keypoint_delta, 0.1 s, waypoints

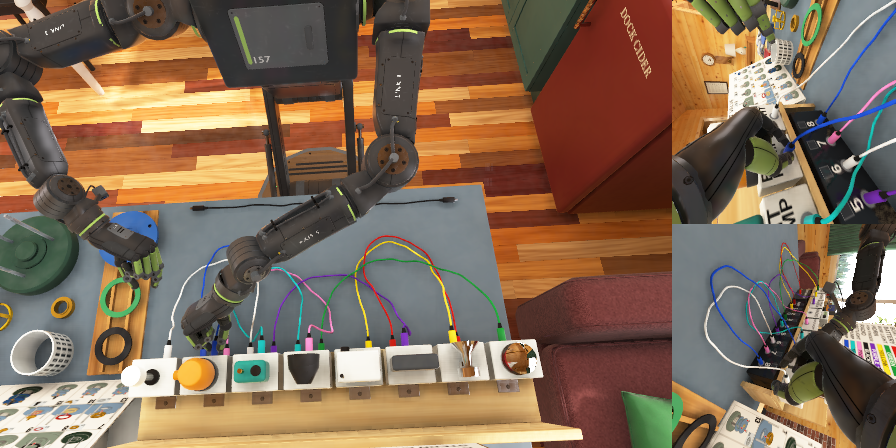R -427 820 205, 2 69 -72, 100 4 6, 12, tips 15 28 124, 15 66 125, 7 43 74, -10 40 66, -22 39 60. L -275 838 82, 5 74 -67, 100 0 7, 0, tips 14 -36 124, 17 -58 125, 7 -45 62, -11 -43 56, -22 -42 51. Base. Camera 988, -4 93 37, 100 4 0

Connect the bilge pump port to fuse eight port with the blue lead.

R501501499494501499503500499t500500500i500501500m499500500r500500500l500500500 L504502493496498496505498497t504472487i504526487m500500501r501500500l500500500 B500500500
